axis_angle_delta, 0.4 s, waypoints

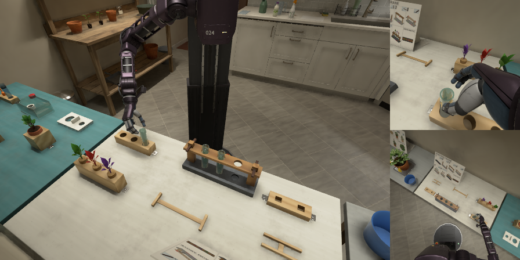R 335 -361 141, 27 46 -84, 87 -50 0, 41, tips 12 13 105, 20 68 106, 5 66 105, -8 34 55, -18 33 50. Base. Camera 1035 -156 724, -75 5 -66, 7 100 0

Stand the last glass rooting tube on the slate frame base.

position: 0.5 0.7 -1.5; rotation: -0.79 0.29 -0.55 0.1; gripper: 3.3; thumb: 0.0 0.7 -0.1; index: 0.0 -0.4 -0.1; middle: 0.0 -0.3 -0.1; ring: 0.0 0.0 -0.1; little: 0.0 0.0 0.0
base: 0.0 0.0 0.0
